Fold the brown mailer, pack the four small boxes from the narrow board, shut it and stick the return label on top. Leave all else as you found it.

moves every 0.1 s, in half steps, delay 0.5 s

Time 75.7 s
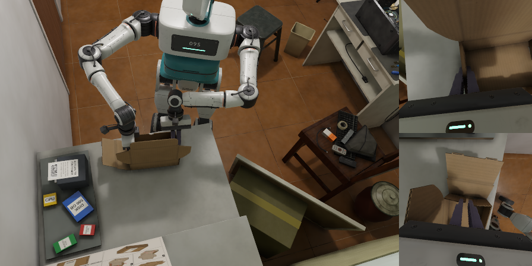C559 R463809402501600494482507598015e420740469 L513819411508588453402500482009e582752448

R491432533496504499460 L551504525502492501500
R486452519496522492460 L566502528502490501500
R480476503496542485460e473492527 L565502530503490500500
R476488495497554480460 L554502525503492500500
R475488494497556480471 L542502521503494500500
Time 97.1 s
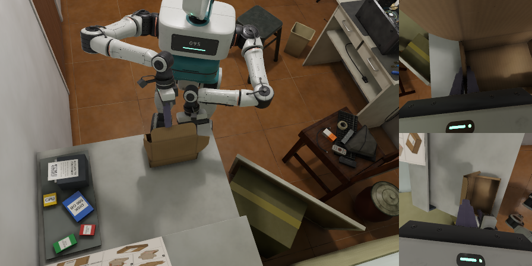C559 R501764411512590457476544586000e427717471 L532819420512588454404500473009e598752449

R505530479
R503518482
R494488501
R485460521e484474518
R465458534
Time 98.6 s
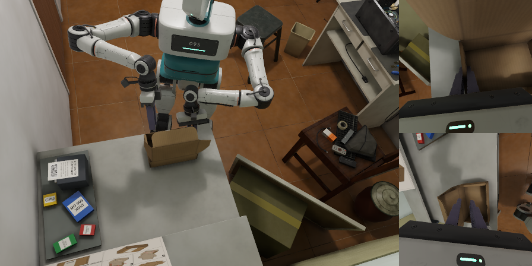C559 R485776417513590457512541590030e412724479 L532819420512588454404500474009e598752449

R514530481506552472500
R519532477506552472500
R518534476506552472500
R518544476504548474500
R516552475504540478500
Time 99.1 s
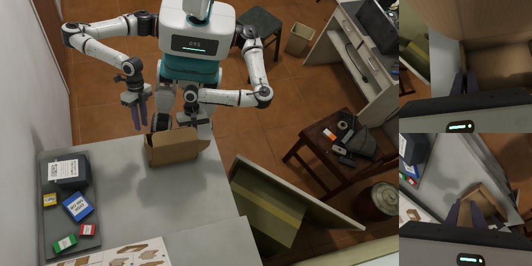C559 R474783418513588455565527571030e402731489 L532819420512588454404500473009e598752449

R514552478502522487500
R507550483e508516489
R504562491e506518492
R501574496
R500570500
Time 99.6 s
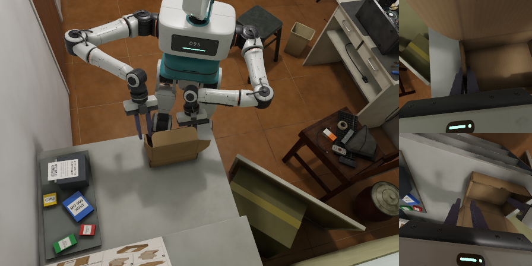C559 R479793412514587453594503534030e405735484 L532819420512588454404500473009e598752449

R499552502500500500470
R499528502
hold
hold
R500500500
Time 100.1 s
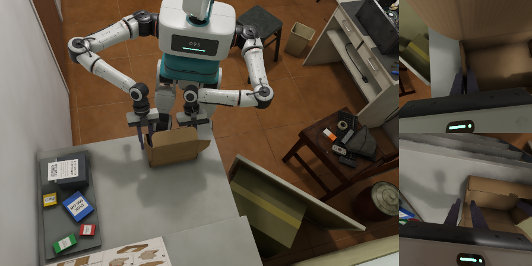C559 R480811409514587452596500528030e407742480 L532819420512588454404500473009e598752448

R500500500500500500500
hold
hold
hold
hold
L500498500503500500513
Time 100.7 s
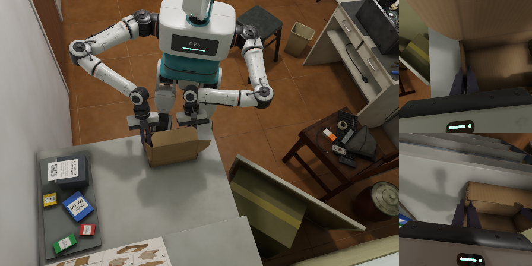C559 R480816409514587452596500527009e408745480 L531819420512588454404500473009e598752449

L500492500
hold
L502492501
L502468501
L500438500
L500424500
L503430500
L510458503
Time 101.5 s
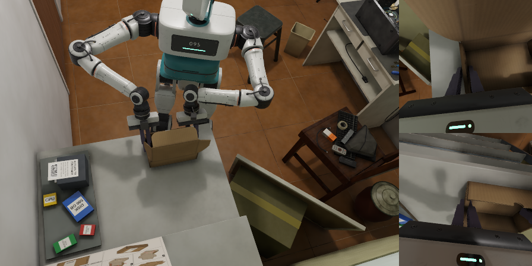C559 R480816409514587452596500527009e408745480 L531818420513588455404500473022e598751448

L518488506
L515506503
L506514502
L500520500
L500524500
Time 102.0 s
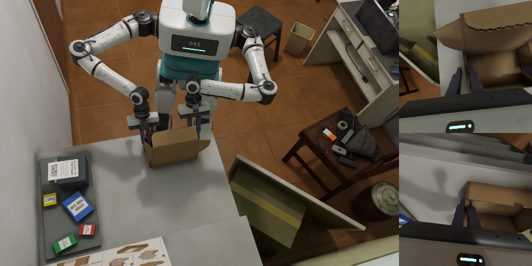C559 R480816409514587452596500527009e408745480 L532802420512588455404500473022e599743448

L500524500
L502530501503500500500
L502532501
L502526501
L502490501
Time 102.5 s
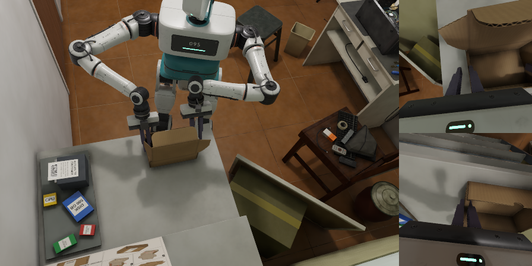C559 R480816409514587452596500527009e408745480 L534804421512588455404500474021e601744449

L502454501
L500452497e494466501
L500478500
hold
hold
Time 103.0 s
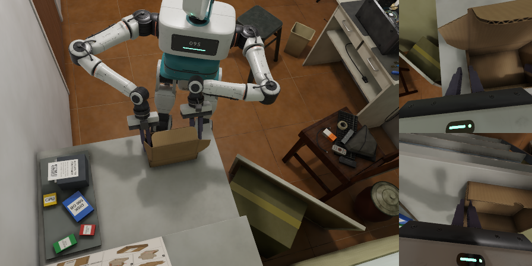C559 R480816409514587452596500527009e408745480 L534804421512588454404499473022e602744449

hold
hold
L500500503
hold
hold
hold
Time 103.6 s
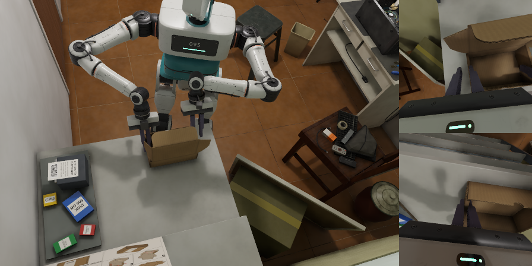C559 R480816409514587452596500527009e408745480 L535797421512589456404500474022e601739449

L521494495500484520478
L540488490500470540500
L550488489502464548500
L547486490502464548500
L545484489502464548500
L545484486502464548500
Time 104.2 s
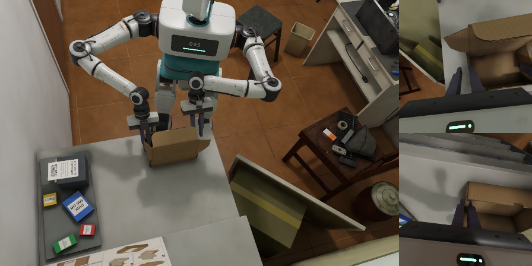C559 R480816409514587452596500527009e408745480 L535797421511589456404498472022e601739449

L547484487502464548500
L547484483501466546500
L543488455501474533500
L533496425500484520500
L509504413500492510500
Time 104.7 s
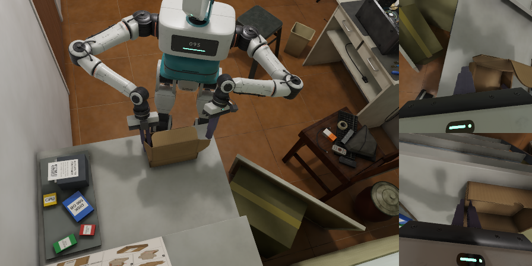C559 R480816409514587452596500527009e408745480 L548793418485589457429460442000e628746460

L486510418
L447516447
L420518484
L436510523e467502474
L467502548e497498498
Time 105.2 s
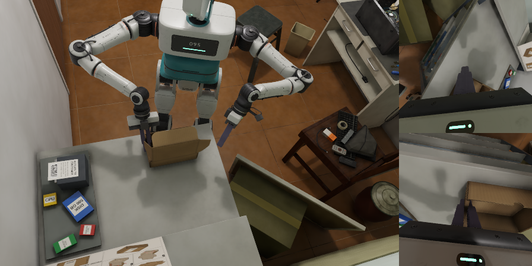C559 R480816409514587452596500527009e408745480 L558790405468582453461443428000e644751473

L484502555499500502500e511496508
L484506555
L477508552
L467510548
L458504531
